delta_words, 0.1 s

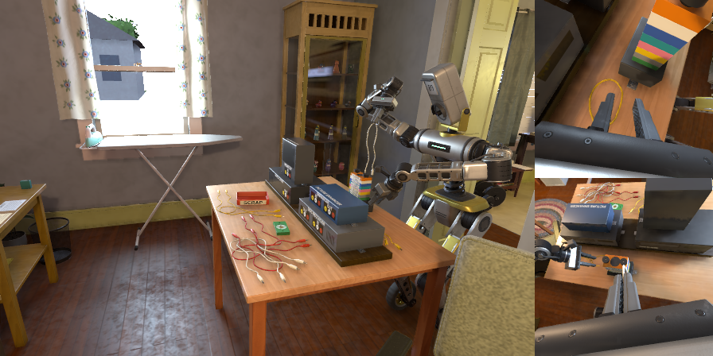R 516 204 1542, -49 79 -37, -60 1 80, 3. L 478 522 1293, -28 81 52, 88 0 48, 30. Base. Camera 1409, 1 31 95, 100 -2 0

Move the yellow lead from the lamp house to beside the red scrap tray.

R up 1 tipaway 0 open 1 L left 4 down 24 away 10 cw 3 B500500500
